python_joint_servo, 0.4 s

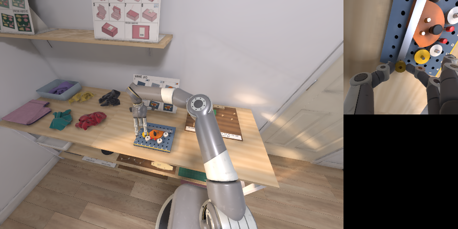R joints -15 66 68 69 -87 97 -147, 509 500 89, -3 -1 -100, -97 -26 3, 24, tips 0 -25 176, 30 105 172, 0 22 178, -30 107 171. Torso joints 648. Base. Camera 18 174 758, 67 15 -72, 21 -98 0
arm.servo_j([-0.268, 1.153, 1.182, 1.210, -1.520, 1.687, -2.571])
arm.gripper.move(0.024)
arm.move_thumb(0.000, -0.025, 0.176)
arm.move_index(0.030, 0.105, 0.172)
arm.move_middle(0.000, 0.022, 0.178)
arm.move_ring(-0.030, 0.107, 0.171)
torso.move(0.648)
base.move(0.000, 0.000, 0.000)

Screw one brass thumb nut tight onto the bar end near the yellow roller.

arm.servo_j([-0.274, 1.160, 1.172, 1.202, -1.519, 1.693, -2.579])
arm.gripper.move(0.009)
arm.move_thumb(0.000, -0.021, 0.174)
arm.move_index(0.030, 0.111, 0.168)
arm.move_middle(0.000, 0.015, 0.176)
arm.move_ring(-0.030, 0.111, 0.168)
